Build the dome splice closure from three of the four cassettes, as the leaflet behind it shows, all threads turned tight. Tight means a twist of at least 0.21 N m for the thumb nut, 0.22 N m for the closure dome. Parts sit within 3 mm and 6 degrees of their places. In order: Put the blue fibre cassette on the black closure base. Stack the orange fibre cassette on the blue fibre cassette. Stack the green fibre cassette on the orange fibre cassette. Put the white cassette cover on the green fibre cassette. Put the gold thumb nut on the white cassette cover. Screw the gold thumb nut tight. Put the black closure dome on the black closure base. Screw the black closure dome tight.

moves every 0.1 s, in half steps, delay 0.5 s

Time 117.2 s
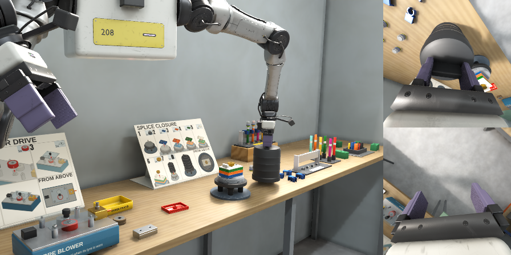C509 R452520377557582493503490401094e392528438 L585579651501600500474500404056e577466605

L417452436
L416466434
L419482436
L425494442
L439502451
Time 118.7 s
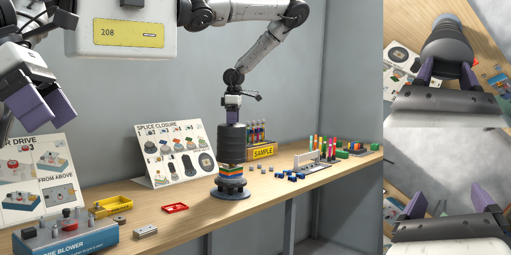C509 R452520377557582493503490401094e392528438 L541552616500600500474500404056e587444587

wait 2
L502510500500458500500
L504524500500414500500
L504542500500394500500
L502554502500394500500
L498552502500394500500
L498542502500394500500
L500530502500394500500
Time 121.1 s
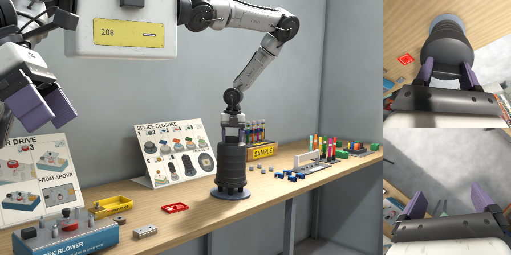C509 R452520377557582493503490401094e392528438 L541571617499600500600501492056e582456598

L496500500500612500500
L496500502500610500500
L496500502500610500500
L496500502500610500500
L496500504500610500500
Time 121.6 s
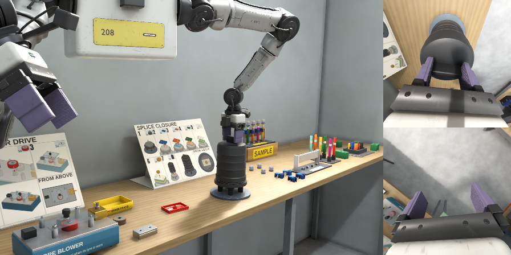C509 R452520377557582493503490401094e392528438 L542571617500600500551500414056e582456598

L496500504500610500500
L496500504500612500500
L498500504500612502500
L498500504500610502500
L498500506500610500500
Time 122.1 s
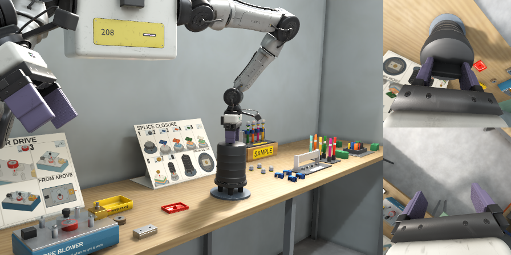C509 R452520377557582493503490401094e392528438 L542571616500600500456500410056e582456598

L498500506500610500500
L500500506502610500500
L500500506502610500500
L502500506500612500500
L502500506502612500500
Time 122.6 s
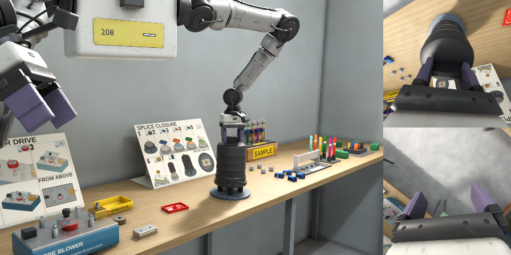C509 R452520377557582493503490401094e392528438 L541571616500600500401500488056e582456598

L502500506502612500500
L502500504502606500500
L504500504502588500500
L504502504502564500510
L504502504502536500508
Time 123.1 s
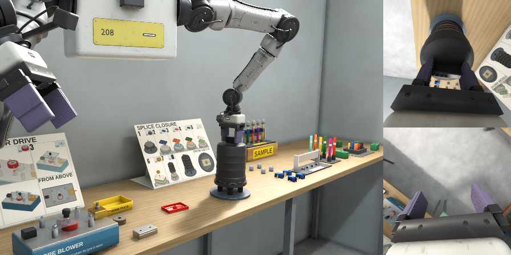C509 R452520377557582493503490401094e392528438 L541571616500600500428500570056e582457598

hold
hold
hold
hold
hold
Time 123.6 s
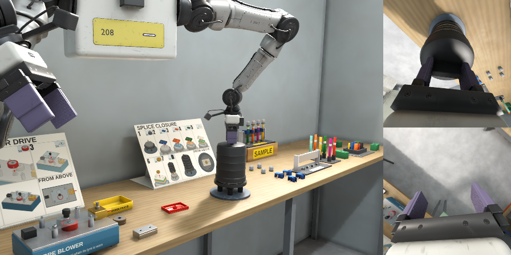C509 R452520377557582493503490401094e392528438 L541571617500600500507500600056e582457599

hold
L500500500500466500500
L500500500500432500500
L500500500500408500500
L500500500500400500500
L500500500500396500500
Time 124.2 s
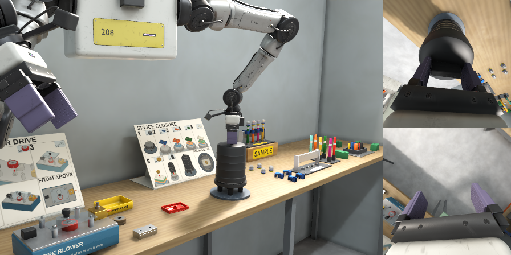C509 R452520377557582493503490401094e392528438 L541572617500600500509500600064e582457599

L500500500500394500500
L500500500500394500500
L500500500500394500500
L500500500500396498500
L500500500500394498500
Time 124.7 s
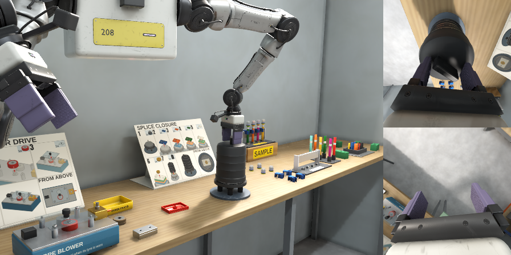C509 R452520377557582493503490401094e392528438 L541572617500600501444499583064e582457599

L500500500500394500500
L500500500500394500500
L500498500500396500500
L500500500500394500500
L500500500500394500500
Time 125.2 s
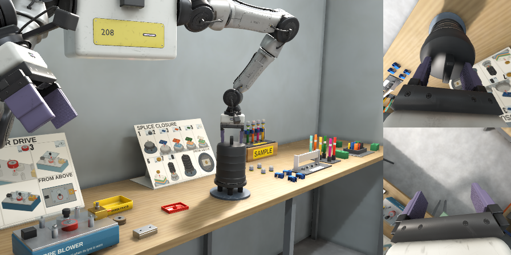C509 R452520377557582493503490401094e392528438 L541572617500600500400500504064e582457599

L500500500500398500500
L500500500500416500500
L500500500500438500500
L500500500500466500500
hold
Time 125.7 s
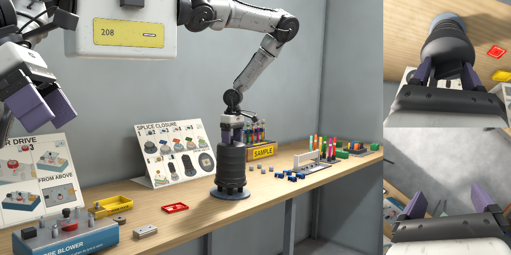C509 R452520377557582493503490401094e392528438 L541572617500600500439500421064e582457599

hold
L500500500500500500460
L500500500500500500460
L500500500500500500460
hold
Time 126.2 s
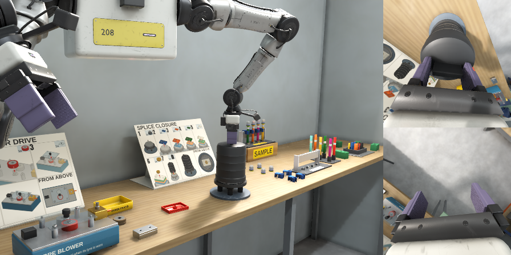C509 R452520377557582493503490401094e392528438 L541572617500600500491500400064e582457599

L500500502500500500460
L500500504500500500490
L500500504500500500490
L500500504500500500490
hold
hold
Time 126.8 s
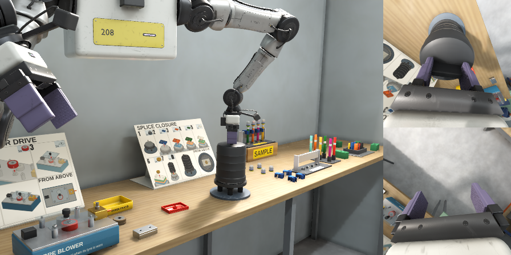C509 R452520377557582493503490401094e392528438 L541572617500600500491500400056e582457599

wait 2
L500500504500536500500
L500500504500574500500
L500500504500600498500
L500500504500608498500
L500500504500614500500
L500500504500614500500
L500500504500614500500
L500500504500614500500
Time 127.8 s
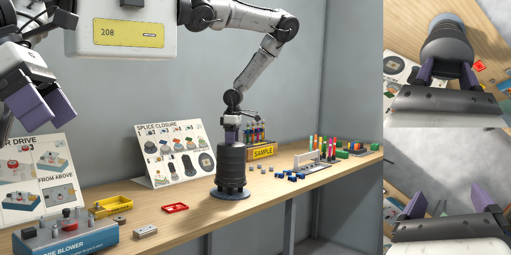C509 R452520377557582493503490401094e392528438 L541572617499600500459500409056e582457599

L500500504500616500500
L500500504500616500500
L502500504500614500500
L502500504500614500500
L502500504500614500500
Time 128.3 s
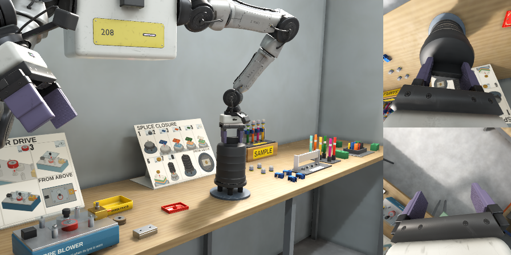C509 R452520377557582493503490401094e392528438 L541572616500600500401500485056e582457599

L502500504500612500500
L502500504500592500500
L502500504500568500510
L502500504500538500508
hold
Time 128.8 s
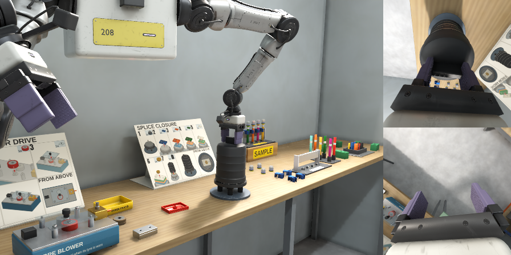C509 R452520377557582493503490401094e392528438 L541572617500600500436500577056e582457599

hold
hold
hold
hold
hold
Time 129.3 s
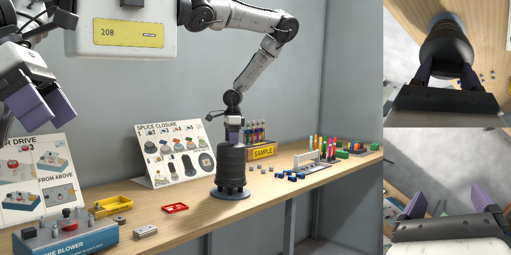C509 R452520377557582493503490401094e392528438 L541572617500600500491500600065e582457599

hold
L500500498500466500500
L500500498500432500500
L500500500500408500500
L500500502500398500500
L500500500500394500500
L500500500500394500500
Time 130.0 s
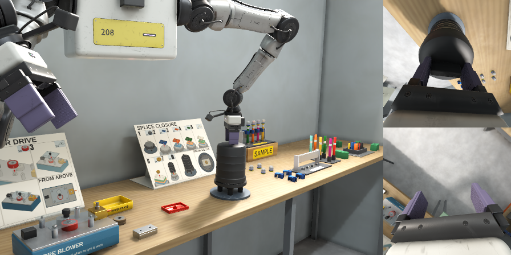C509 R452520377557582493503490401094e392528438 L541572617500600500491500600064e582457599

L500500500500394500500
L500500500500392500500
L500500500500392500500
L500500500500392500500
L500500500500394500500
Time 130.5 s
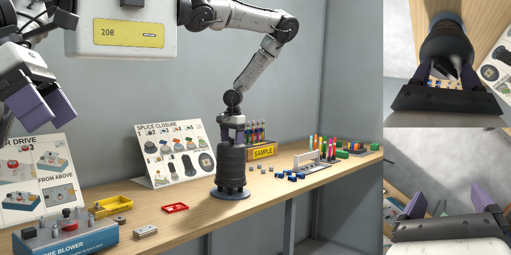C509 R452520377557582493503490401094e392528438 L541572617500600500424500565064e582457599

L500500500500394500500
L500500500500394500500
L500500500500392500500
L500500500502392500500
L500500500502394500500
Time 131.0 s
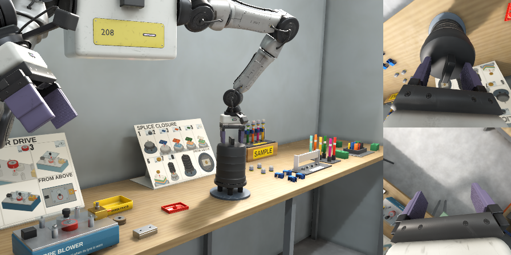C509 R452520377557582493503490401094e392528438 L541572617499600500403499475064e582457599

L500500500500394500500
L500500500500394498500
L500500500500392500500
L500500500500392500500
L500500500500394500500
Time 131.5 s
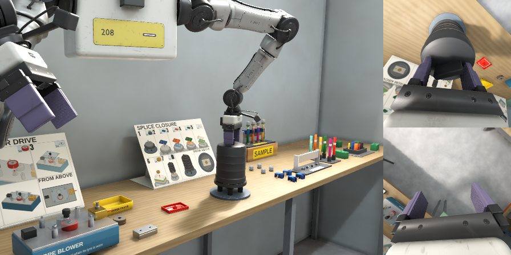C509 R452520377557582493503490401094e392528438 L541572617500600500456500410064e582457599

L500500500500394500500
L500500500500394500500
L500500500500396500500
L500500500500414500500
L500500500500438500500
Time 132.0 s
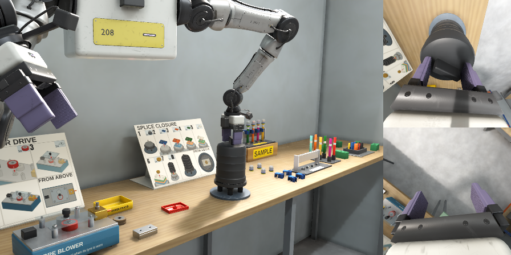C509 R452520377557582493503490401094e392528438 L541572617500600500557500418064e582457599

L500500500500466500500
hold
hold
L500500500500500500460
L500500500500500500460
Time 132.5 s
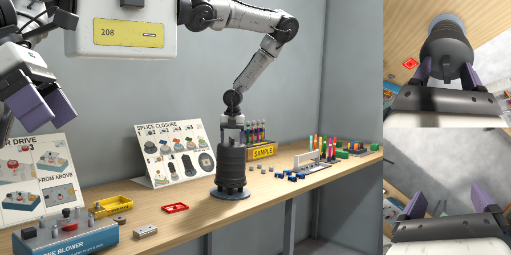C509 R452520377557582493503490401094e392528438 L541572617500600500600500493064e582457599

L500500500500500500460
L500500500500500500460
L500500500500500500460
L500500500500500500460
L500500500500500500465
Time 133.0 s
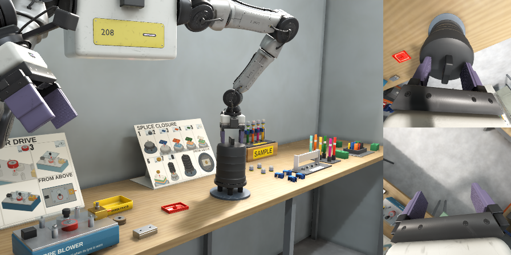C509 R452520377557582493503490401094e392528438 L541572617500600500600500508064e582457599

hold
hold
hold
hold
hold
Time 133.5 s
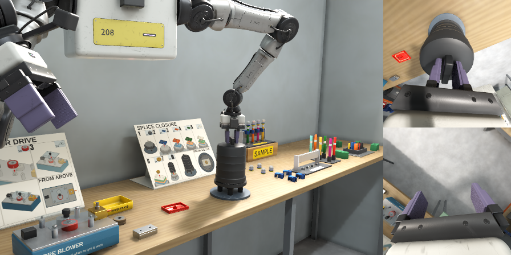C509 R452520377557582493503490401094e392528438 L541572617500600500600500509021e582457599

L502500500500536500500
L502500500500570500500
L502500500500594500500
L500500500500602500500
L500500500500606500500
L500500500500608500500
L500500502500608500500
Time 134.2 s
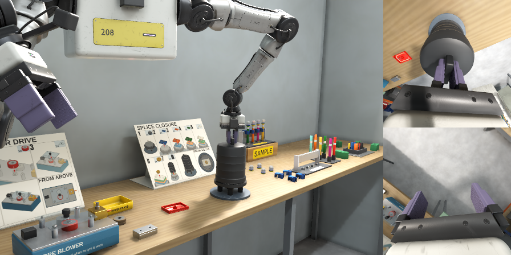C509 R452520377557582493503490401094e392528438 L541572617500600500600500500014e582457599

L500500502500608500500
L498500502500608500500
L498500502500606500500
L498500502500606500500
L498500504500608500500
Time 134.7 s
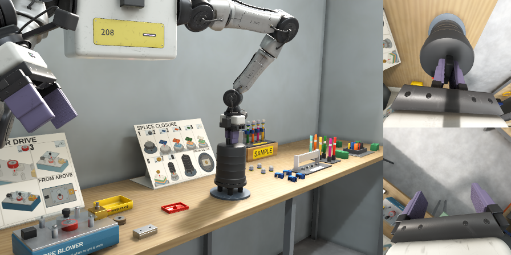C509 R452520377557582493503490401094e392528438 L541572617500600500562500421014e582457599

L498502504500608500500
L498502504500608500500
L498502504500608500500
L500502504500608500500
L500502506500606500500
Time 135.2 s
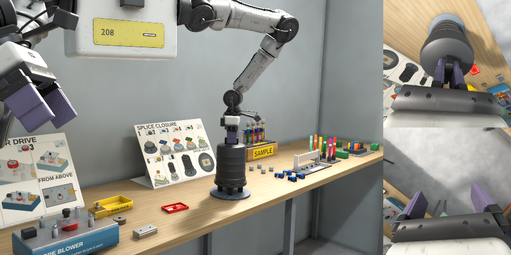C509 R452520377557582493503490401094e392528438 L541572617500600500471500404014e582457599

L500502506500608500500
L500502506500608500500
L500502506500608500500
L500502504500608500500
L502502504500604500500
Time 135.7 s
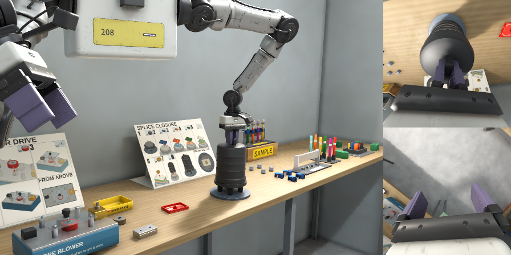C509 R452520377557582493503490401094e392528438 L541573616500600500405500470014e582457599

L502502504500586500500
L502502504500566500500
L502502504500558500500
L502502504500556500500
L502502504500548500500
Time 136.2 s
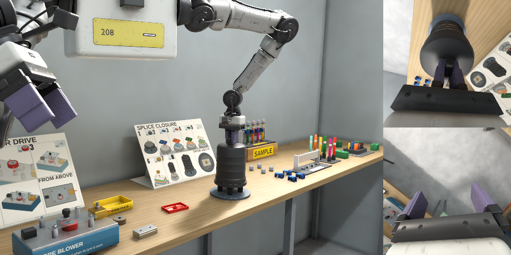C509 R452520377557582493503490401094e392528438 L541573616500600500421500561014e582458599

L502502504500540500500
L502502504500530500500
L502502504500520500500
hold
hold
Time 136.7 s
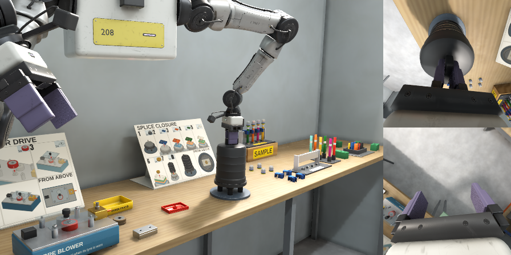C509 R452520377557582493503490401094e392528438 L541573617500600500472500596014e582458599

L504502502500518500500
L504502502500532500500
L502502502500526500500
L500500498500494500500
hold
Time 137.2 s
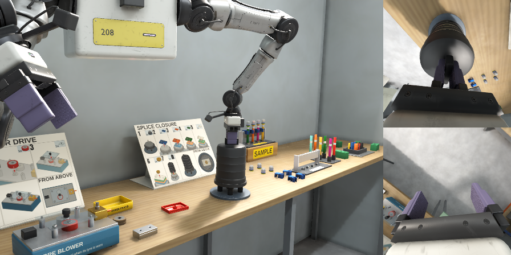C509 R452520377557582493503490401094e392528438 L541573617500600500494500600014e582458599

hold
hold
hold
L498500498500512500500
L500500498500526500500
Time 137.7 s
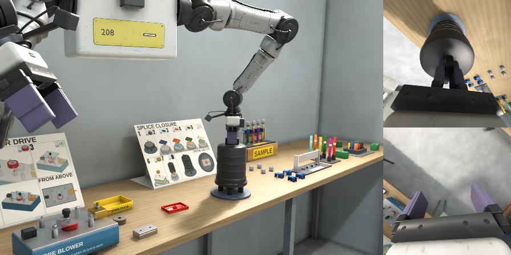C509 R452520377557582493503490401094e392528438 L541573617500600500504500600014e582458599

L500500498500524500500
hold
hold
L498500502500504500518
hold
hold
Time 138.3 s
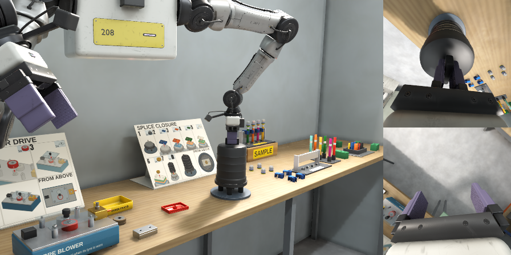C509 R452520377557582493503490401094e392528438 L541573617500600500507500600014e582458599

L500500500
hold
hold
L500498500
L500488500
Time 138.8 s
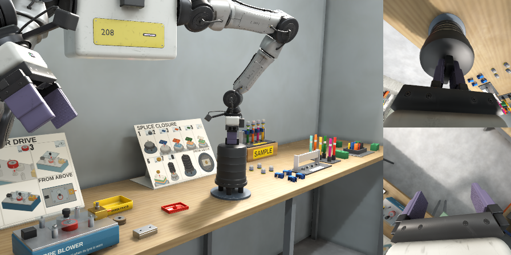C509 R452520377557582493503490401094e392528438 L541573617500600500513500599020e582458599

L500474500
L500452500
L502434500
L502434500
L500444500
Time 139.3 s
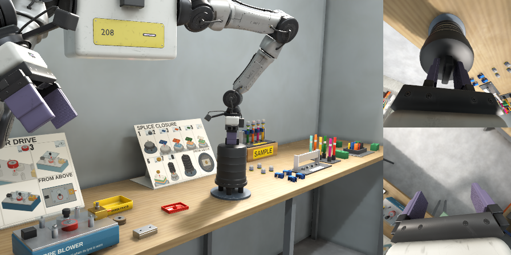C509 R452520377557582493503490401094e392528438 L541573617500600500514500599032e582458599

L498460500
L500476500
L500490500
hold
hold
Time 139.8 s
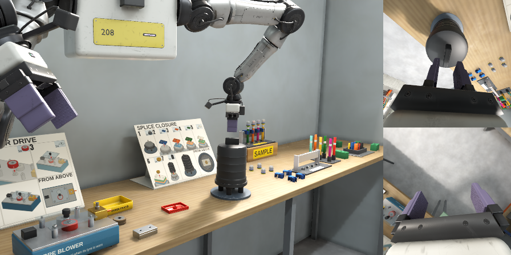C509 R452520377557582493503490401094e392528438 L541559617500600500514500599032e585449593

hold
hold
hold
hold
hold
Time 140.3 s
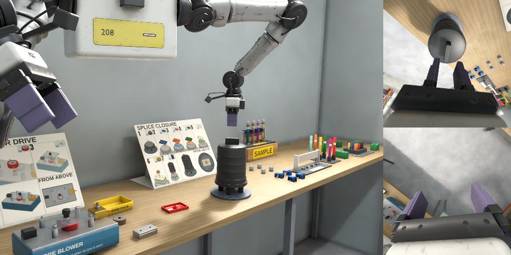C509 R452520377557582493503490401094e392528438 L541554617500600500514500599032e586445590

hold
hold
hold
hold
hold
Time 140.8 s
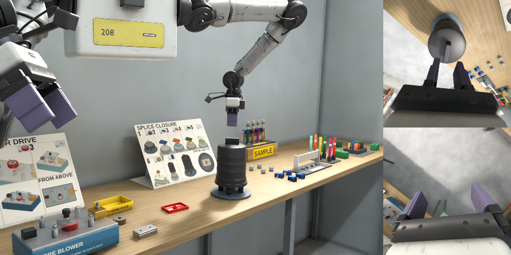C509 R452520377557582493503490401094e392528438 L541554617500600500514500599032e586445590

done
